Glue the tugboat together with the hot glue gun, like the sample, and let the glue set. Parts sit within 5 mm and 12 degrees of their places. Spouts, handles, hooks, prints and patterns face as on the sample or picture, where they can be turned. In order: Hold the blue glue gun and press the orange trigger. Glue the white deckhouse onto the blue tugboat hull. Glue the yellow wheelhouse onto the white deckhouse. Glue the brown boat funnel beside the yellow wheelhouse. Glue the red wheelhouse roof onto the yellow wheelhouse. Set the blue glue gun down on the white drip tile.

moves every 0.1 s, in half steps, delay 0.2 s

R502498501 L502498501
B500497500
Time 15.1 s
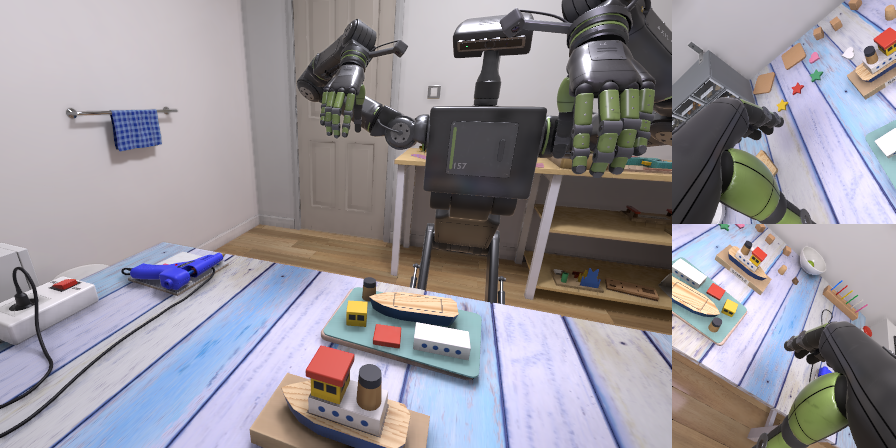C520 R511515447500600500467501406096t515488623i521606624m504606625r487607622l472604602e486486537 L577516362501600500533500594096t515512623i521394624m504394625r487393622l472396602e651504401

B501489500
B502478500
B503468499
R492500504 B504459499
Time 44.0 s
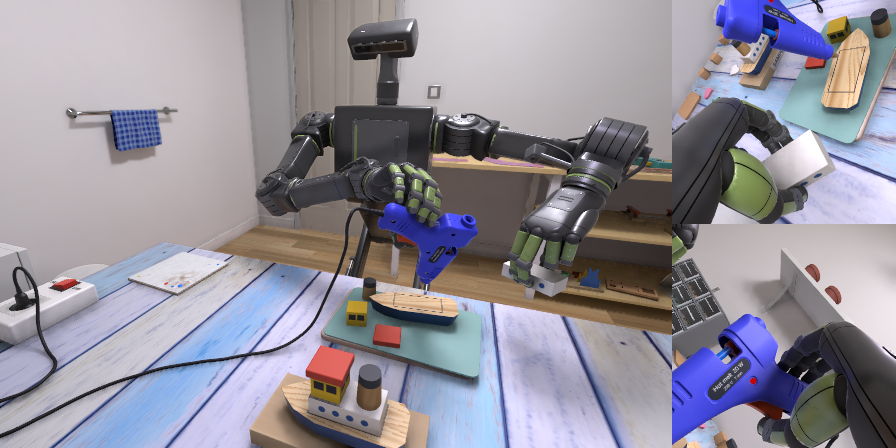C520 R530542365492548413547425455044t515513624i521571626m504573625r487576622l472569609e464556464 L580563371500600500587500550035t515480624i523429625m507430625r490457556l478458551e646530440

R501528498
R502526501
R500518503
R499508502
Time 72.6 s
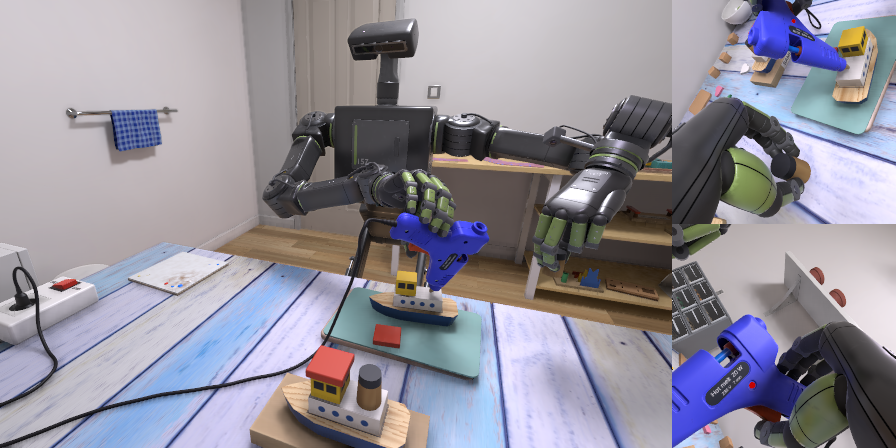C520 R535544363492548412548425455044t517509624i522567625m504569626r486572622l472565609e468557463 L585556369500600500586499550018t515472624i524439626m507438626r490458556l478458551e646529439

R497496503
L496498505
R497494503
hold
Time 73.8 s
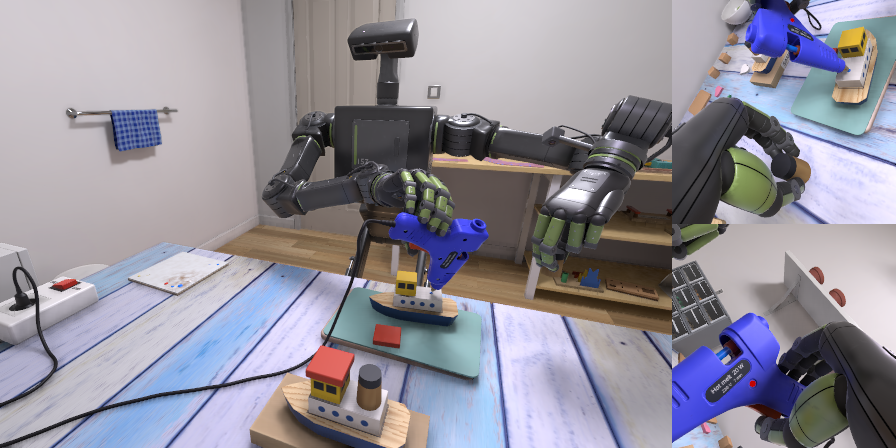C520 R535544363492548412548425455038t518514624i521566625m504568625r487570622l473564609e468557463 L585556369500600500586499550018t515472625i524439626m507438626r489457556l478458551e646529439

Rt499528494i499485495m500491497l500498500
hold
Rr500497500
hold
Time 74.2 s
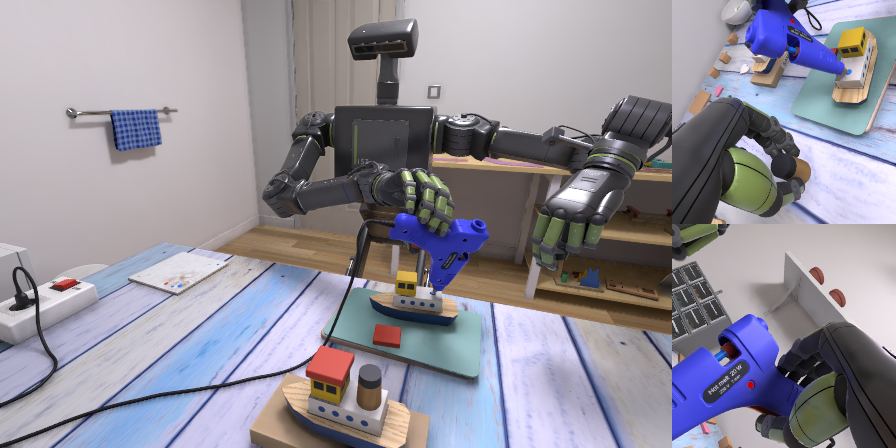C520 R535543363492548412548425455036t518514624i521564625m504566625r487568621l472562609e468557463 L585556369500600500586499550018t515472625i524439626m507438626r489457556l478458551e646529439

Rt500529493l501501500
R499490502t499524495i499490497m500494498
R499480502t498520497i500492498m500495499
R496458505t498516498i500494498m500496499 L495498503499496502500
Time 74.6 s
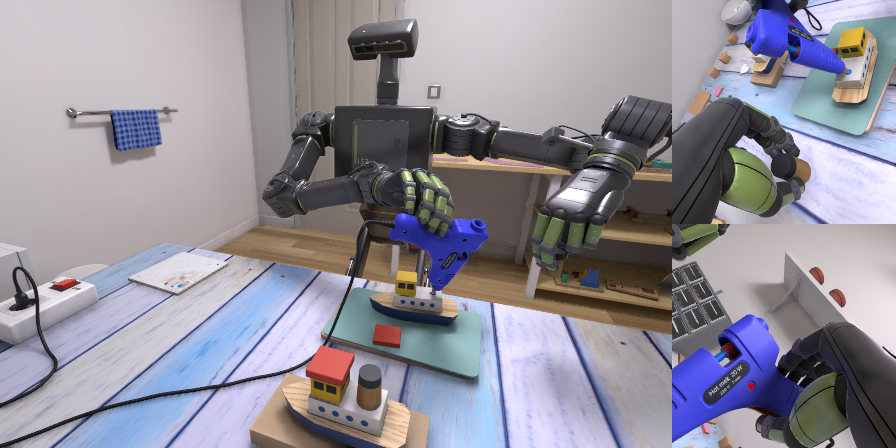C520 R535543363492548412548425455036t517514624i521564625m504566625r487568622l473562609e468557463 L585556369500600500586499550018t515472625i524439626m507438626r489457556l478458551e646529439

R489434507t498514498i500493498r500498500 L485498506499492502500
R467434515496504502500t498514498i500494498m501496499l499500500e472464493 L470500509500484500500
R436454525492510504500t498513499i500495499m501497499e451486509 L453502513500474500500
R412474532489512504500t498512499e439506525 L442502515500466500500
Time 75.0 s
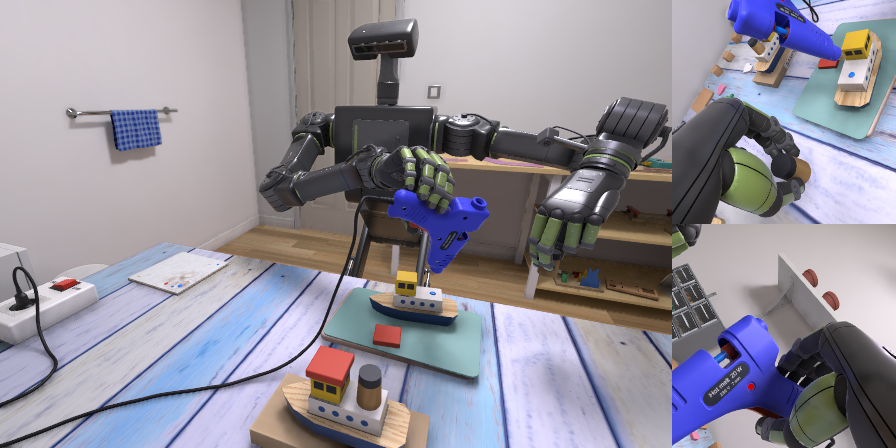C520 R533533364492547412548425455038t517512625i521564625m504567626r487569622l473562609e467552461 L583556370500600500584500554018t515472625i524439626m507438626r489457556l478458551e646529440

R404484535489512504500t499512499i500496499e434516534 L440502513500464500500
R405486534487512503500t499513499e437518539 L443502513500464500500e480498481
R405488534488512506500t500514498l501500500 L442504515500464500500
R407488535488512506500t500515498i499495498 L442502515500464500500
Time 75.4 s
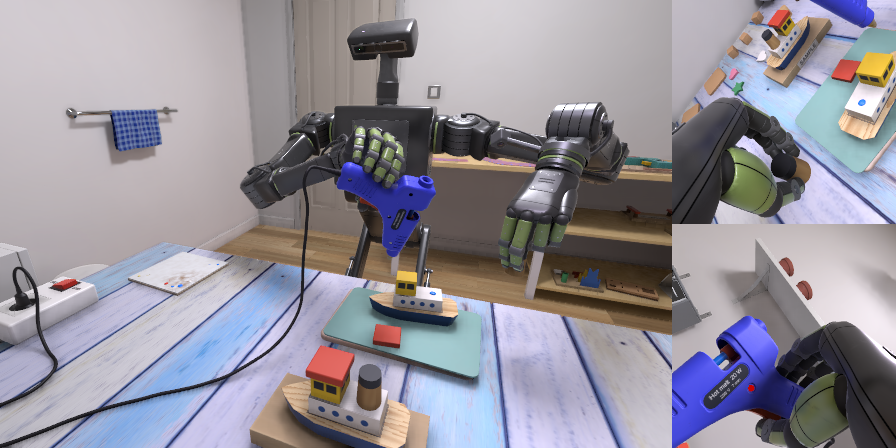C520 R517529369484541410547423457039t516511625i521564625m505567626r487569622l472562609e454552466 L573557372500600500571500571018t515472625i524439626m507438626r489457556l478458551e644529437

R404490535488512506500t500514499i499496499 L442506515500464500500
R405490534488512506500t500515499i500495499r501497499e446510551 L442506515500464500500
R405488534488512506500t499511499i500497499m500498499e447506552 L441506516500464500500
R405490534489512504500i500496499e453508555 L441514516500468500500
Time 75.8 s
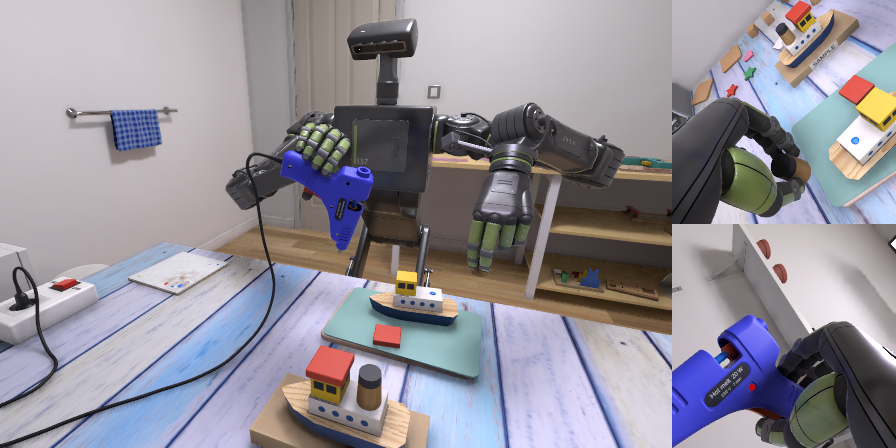C520 R496526376475532409546421460039t516512624i521564625m505567626r487569622l473563609e441556476 L560559374500600500549500587018t515472625i524439626m507438626r489457556l478458551e637530432

R405490534487512503500r500498500e456508557 L443530516500474500500
R409490532489512504500 L456536513500482500500
R419490530489510504500 L474532510
R434490524492510504500 L488518506
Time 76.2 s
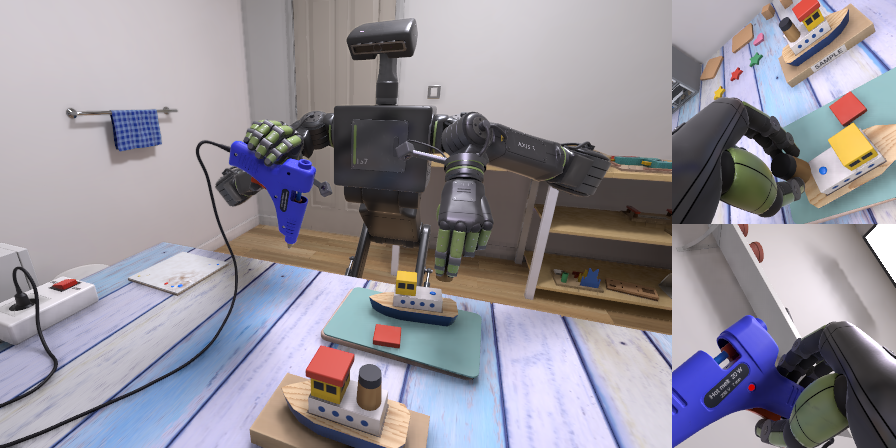C520 R472524384464521409545419463040t516511624i521565625m505567626r487569622l473563609e430557489 L546564378500600500526500597018t516472625i524439626m507438626r489457556l478458551e625532425

R458494517495506503500
R477496509496504502500 L500500503
R492498504
R499496502
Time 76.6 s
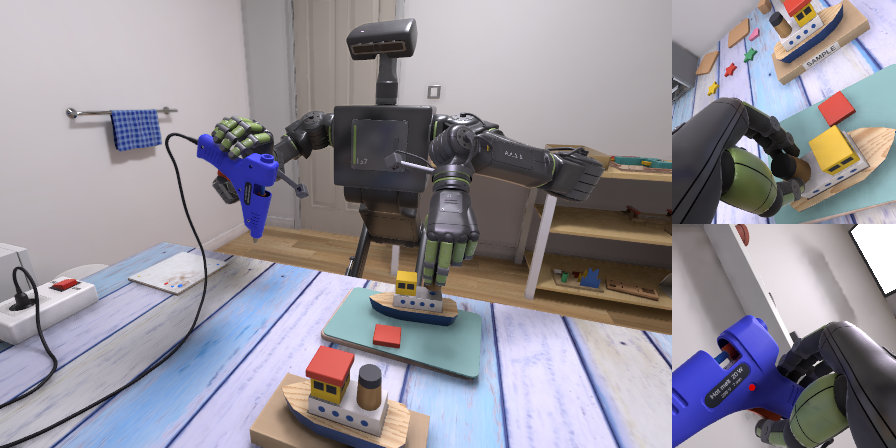C520 R460523389459515410546418465040t516511624i521565625m504567626r487569623l473563609e425558498 L543568378500600500524500597018t516472625i524439626m507438626r489457556l478458551e622535424

R500496503t500514499r500497499
Rt500515498r500496499
Rt500516498i500495498m499497499
Rr500497499
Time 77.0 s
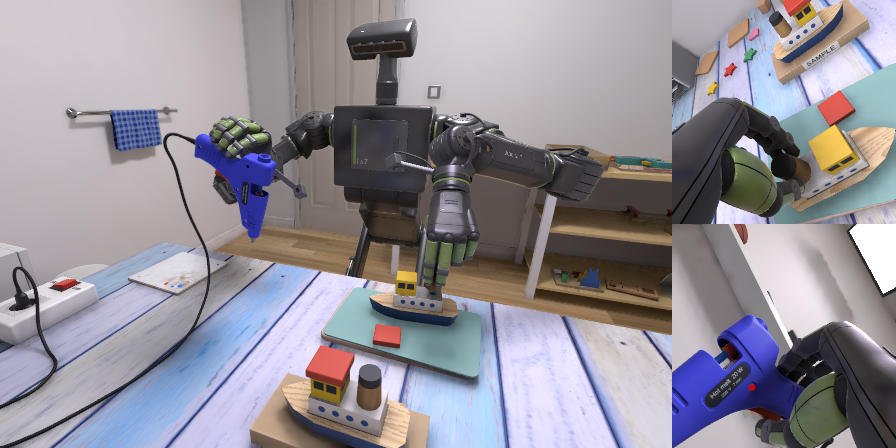C520 R459522389458515410545418465040t516511624i521565625m504567626r487569622l473563609e425559499 L544568379500600500524500597018t516472625i524439626m507438626r489457556l478458551e622535424

R502498501 L503498500
hold
hold
hold
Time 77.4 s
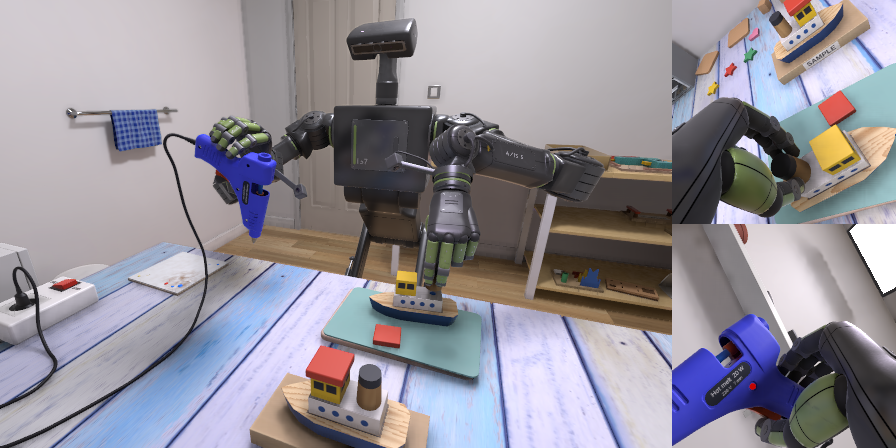C520 R459523389458515410545418465040t517511624i521565625m503567626r487569622l473563609e425559499 L544568378500600500524500597018t516472625i524439626m507438626r489457556l478458551e622535424

hold
L497506503
Rt499514499i500495499 L495514503500498500500
L497516503t500489497m500505498
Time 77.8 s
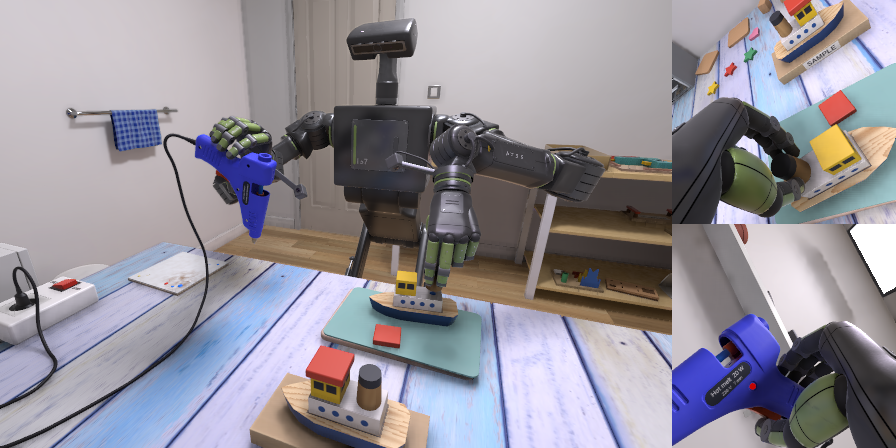C520 R459523389458515410545418465040t517511624i521565624m503567626r487569622l473563609e425559499 L544568378500600500524500597018t516472625i524439626m507438626r489457556l478458551e623535424

L499512502
Rr500498500 L500506503
Lt501489497i498506498
hold
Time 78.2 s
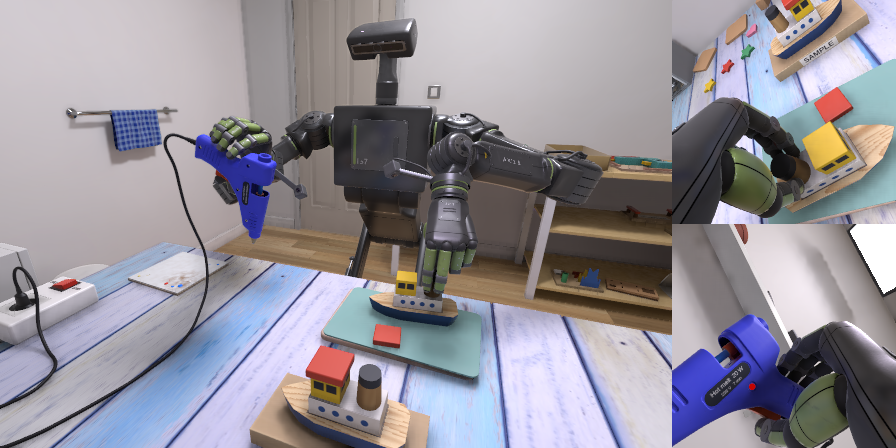C520 R459523389458515410545418465040t517511625i521565625m503567626r487569622l473563609e425559499 L543571378500600500523500597018t515472624i524440626m507438626r489457556l478458551e622536424

Rr501497499
hold
hold
hold
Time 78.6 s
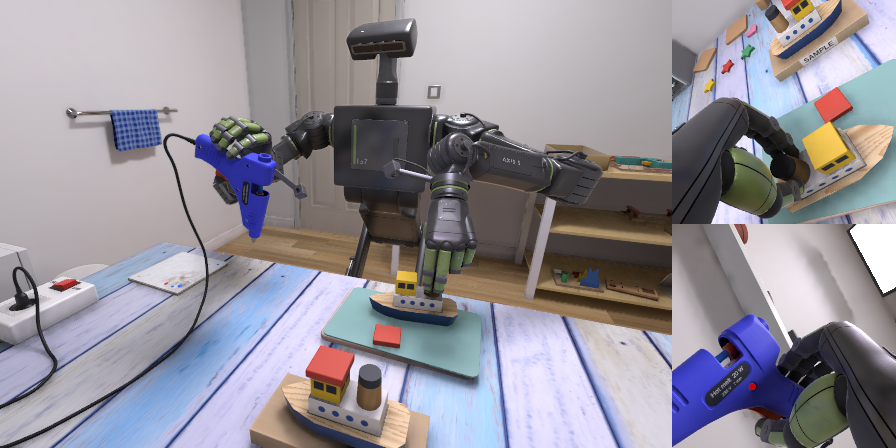C520 R459523389458515410545418465040t517511625i521565625m503567626r487569622l473563609e425559499 L543571378500600500523500597018t515472624i524440626m507439626r489457556l478458551e622537424

Rt500507500i500498500m500499500r500499500 Lt501494499i500503499m500502499
Rt500501500i499500500m500499500r499500500 Lt500501500i500501500m500501500
Rt500499500i500501500m500501500r500501500l500502500 Lt500502500i500498500m500498500
Lt500504500i499496500m500496500
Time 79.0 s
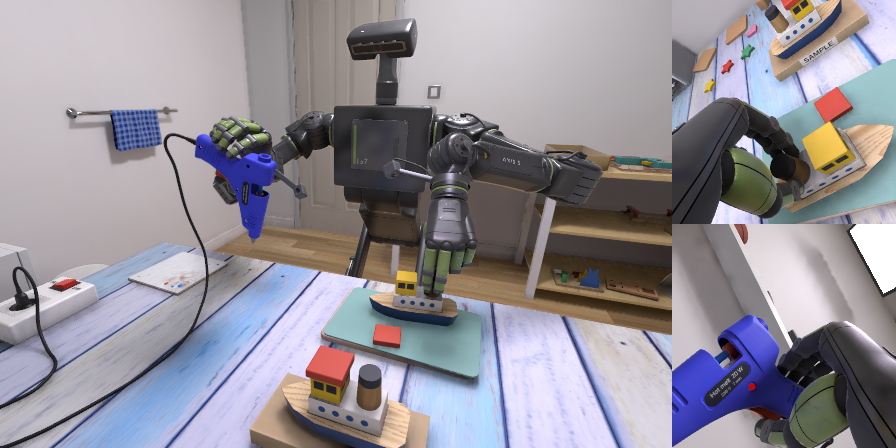C520 R459523389458515410545418465042t517510625i521565625m503568626r487570622l473563609e425559499 L543571378500600500523500597019t515473624i524439626m507438626r489457556l478458551e622537424

Rt498506500m501498499r501498499l500509500 Lt500509500i500486500m500487500r500501502l500501501
R500498503t498511500i500498500m501496499l500499500 Lt500517500i500479500m500480500r500500504l501502505
Rt499516499i499495499m500495498 Lt500512500i500484500m500484500r500501504l500501503
Rt500518499i499494499 Lt500506500m499492500l501502503
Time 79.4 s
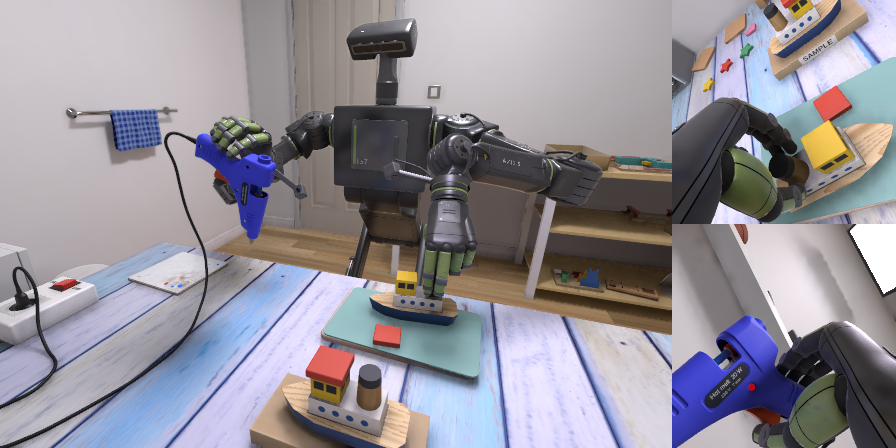C520 R459523389458515410545418465047t517506624i521566625m504568626r488570622l473568609e425559499 L543572379500600500523500597035t515480625i524430626m507429626r490458557l478459552e622537424

Rm500495499 Lr501503504l501502503
Rt500515499i500496499
Rt499514499m500496499 Lr500502503
Rt499511499i500498499m500497499 Lr500500502l500500502
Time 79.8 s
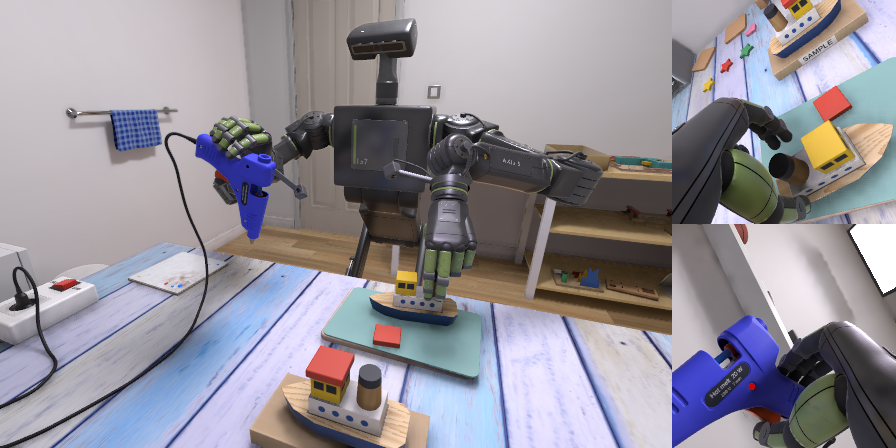C520 R459523389458515410545418465044t517508625i521565625m504568626r488570622l473564609e425559499 L543572379500600500523500597057t515489625i524418626m506417626r490460562l479462557e622537424

Rt499509500r500499500 L500492500
Rt499508500i500499500m500498499 L499482502r500499501
Rt499509500m500497499 L500462503r500499501l500499501
Rt500513499i500497499 L500440503
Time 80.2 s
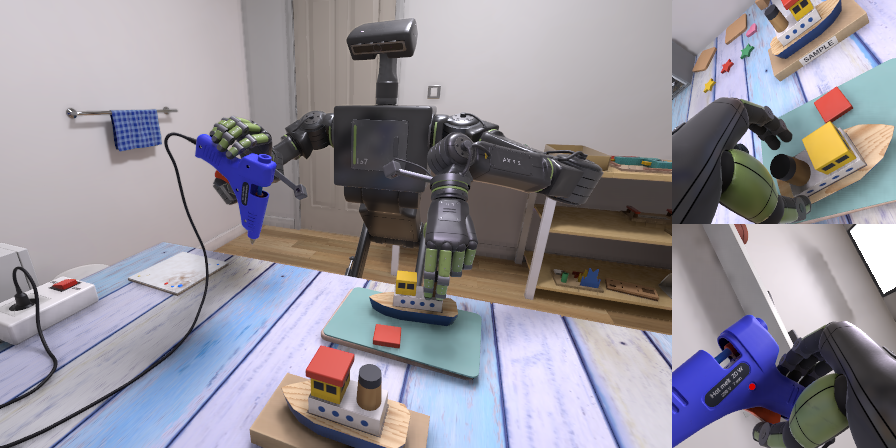C520 R459523389458515410545418465044t517507624i521566625m504568626r488570622l473564609e425559499 L543571378500600500523500597057t515489625i524418626m506417626r490460565l479462559e622537424

Rt500515499i500496499m500496499r500498499 L487434494
L466444478e456470477
Rt499512500 L445468463e436478474
Rt499511499i500497499m500497499r500499500 L428492452e422492475
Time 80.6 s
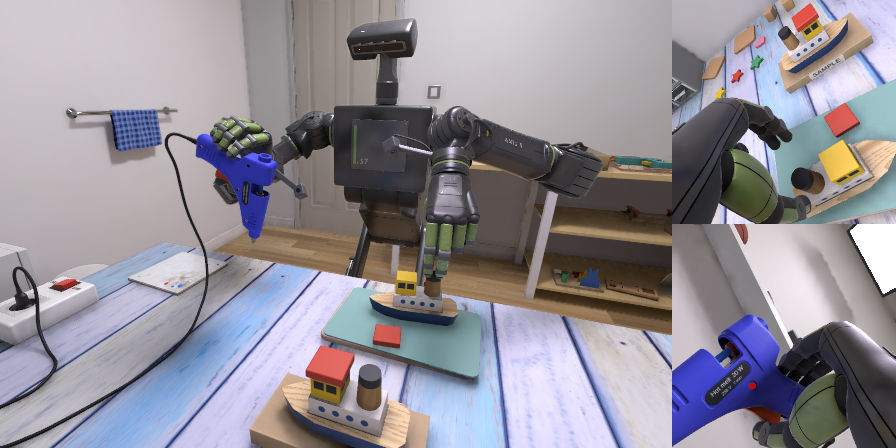C520 R459523389458515410545418465044t518508624i521566625m504568626r488570622l473564609e425559499 L541559377500600500523500597057t515489625i523418626m506417626r490460566l478461560e620532422

Rt499510500i500498500 L428518449500498500500e423502481
Rt499509500l501500500 L440546456
Rr500499500 L460566473
L483578489
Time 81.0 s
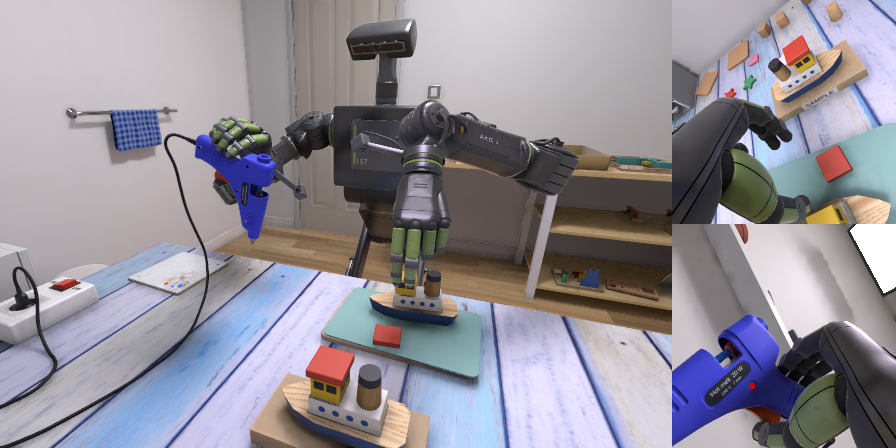C520 R459523389458515410545418465045t518507624i521566625m504568626r487570622l473564609e425559499 L526560367501600501522499597057t515489625i523418626m506417626r490459566l478461560e604530417

L498566499
L502544501
L502522501
Ri500498499
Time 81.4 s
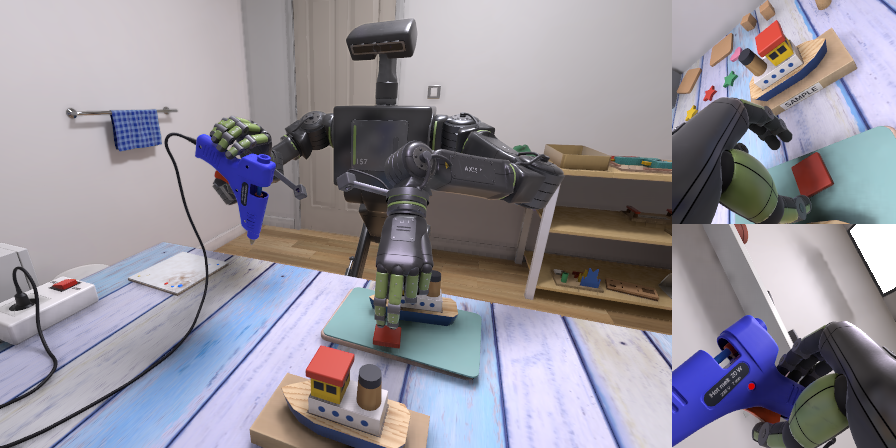C520 R459523389458515410545418465045t518507624i521566625m504568626r487570622l473564609e425559499 L523575364501600500522499597057t515489625i523418626m506417626r490459566l478461560e599536417

L502500501
hold
Rt499512499i500497499
Rt499515499i500496499m500496499
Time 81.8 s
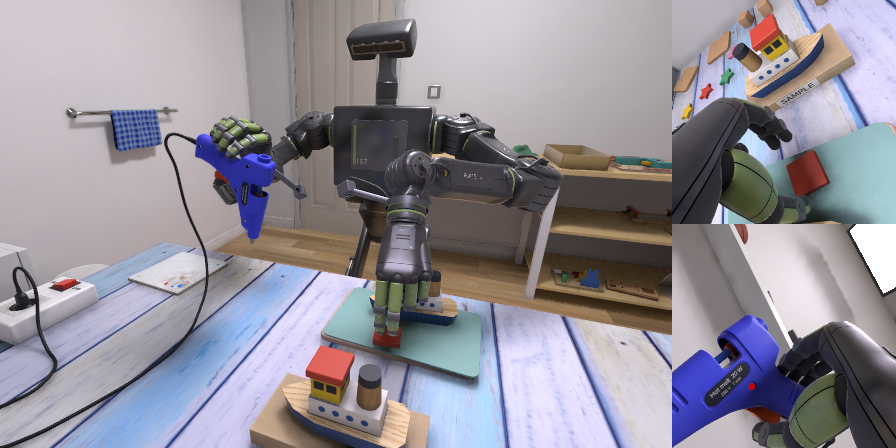C520 R459523389458515410545418465045t518507624i521566625m504568626r487570622l473564609e425559499 L523577364501600500522500597057t515489625i523418626m506417626r490459566l478461560e599538417

hold
R502496501
Rt499512499
Rt499511500
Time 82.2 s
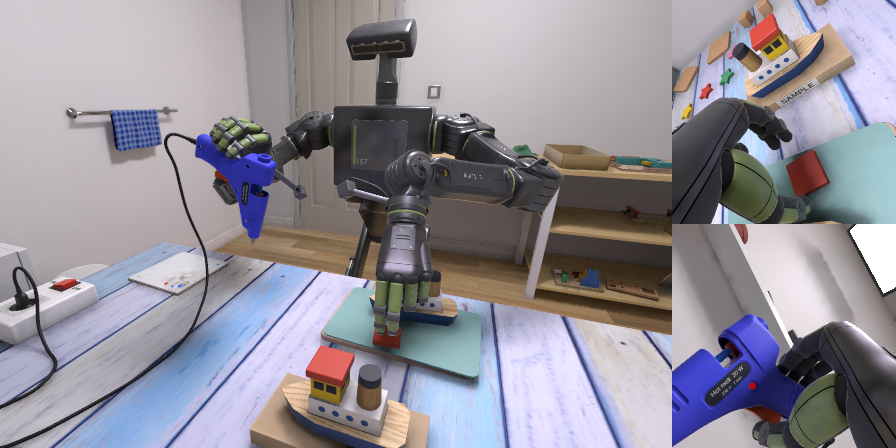C520 R459523389458515410545418465044t518508624i521566625m504568626r487571622l473564609e425559499 L523577364501600500522500597057t515489625i523418626m506417626r490459566l478461560e599538417

Rt499510500i500497500m501497499
Ri500498500l499500500
Rt499512499i500497499
Rt499514499i500496499m500496499 L502508501
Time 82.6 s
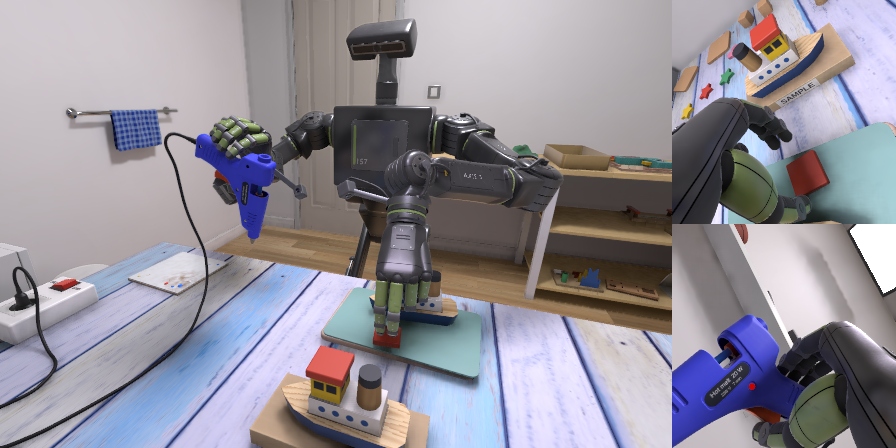C520 R459523389458515410545418465045t518507624i521566625m504568626r487570622l473564609e425559499 L523577364501600500522500597057t515489625i523418626m506417626r490459566l478461560e599538417

Rl501499500 L502518501
Rl500499500 L500526503
Ri500495499 L500530503
L502526501
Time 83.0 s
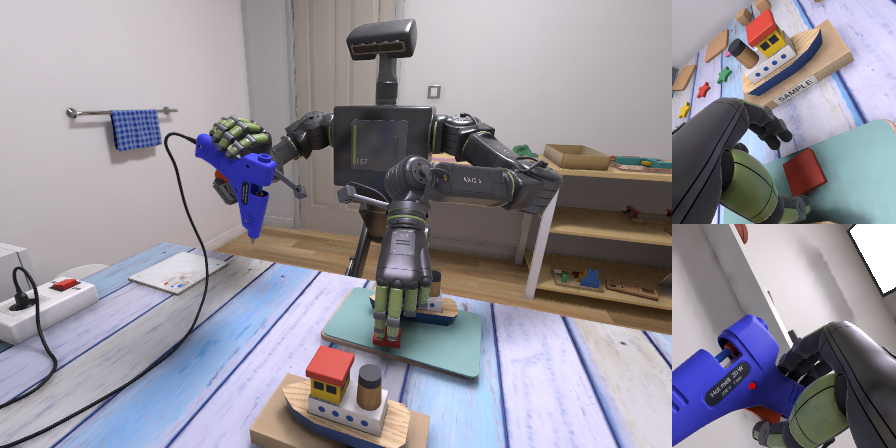C520 R459523389458515410545418465044t518508624i521566625m504568626r487571622l472565609e425559499 L523579364501600500522500597057t515489625i523418626m506417626r490459566l478461560e599539418

Rl500499500 L502520501
L500510503
hold
hold
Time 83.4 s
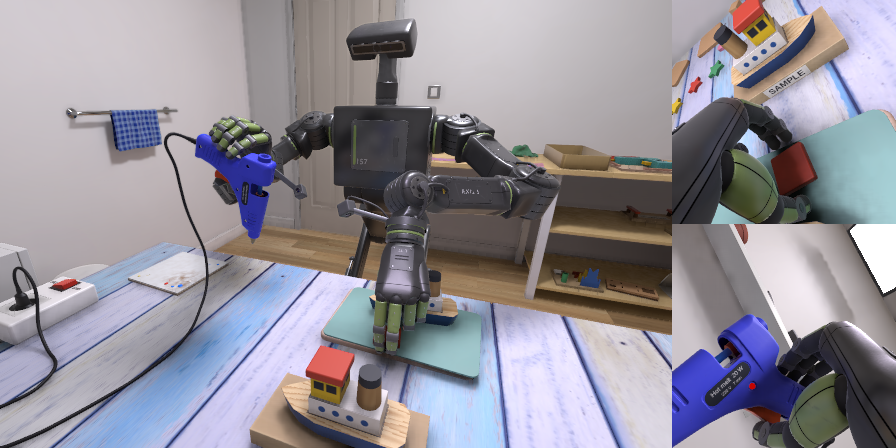C520 R459523389458515410545418465044t518508624i521565625m504568626r487571622l472564610e425559499 L523585364501600500522500597057t515489625i523418626m506417626r490459566l478461560e599542418

Lt500495500i500504500m500506500
hold
Li500505500m500501500
Lt500496500i500505500m500500499
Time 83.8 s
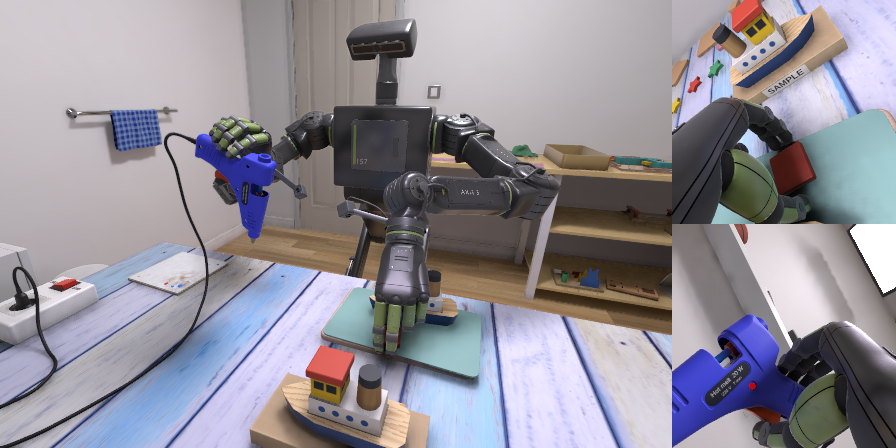C520 R459523389458515410545418465044t518508624i521565625m504568626r487571622l472564610e425559499 L523585364501600500522500597053t515487625i523420626m506419626r490459566l478461560e599542418

Lt500496500i500506500
Lt500496500i500506500
Lt500496500i500502500
Rl501499499 Lt500495500
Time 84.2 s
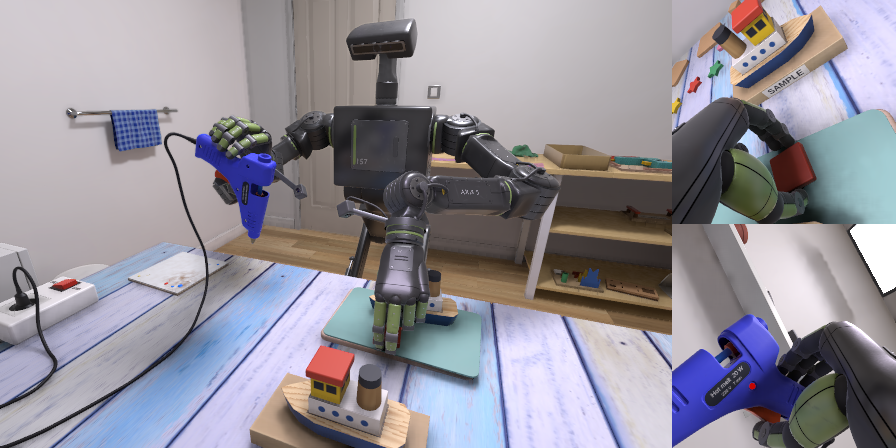C520 R459523389458515410545418465044t518508624i521565625m504568626r487571622l472564610e425559499 L522585364500600500522500597046t515483625i524425626m506419625r490459566l478461560e599542418

Li500501499
Lt500499499i500504499
Lt501495499i500507499m500503500r500500499l501500499
Rl500501500 Lt501491498i499508499m500505499r500500497l501500497
